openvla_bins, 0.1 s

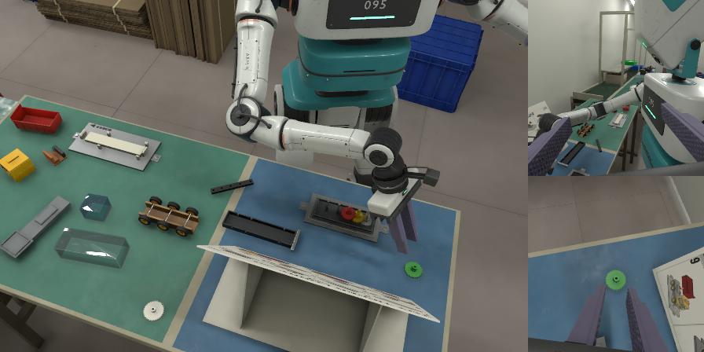R 317 145 1017, 35 77 53, -64 61 -47, 30. L 497 -314 876, -100 3 9, 1 -90 44, 128. Camera 982, 1 -61 -79

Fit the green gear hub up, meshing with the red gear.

133 137 133 128 127 126 60 128 128 128 128 128 128 255
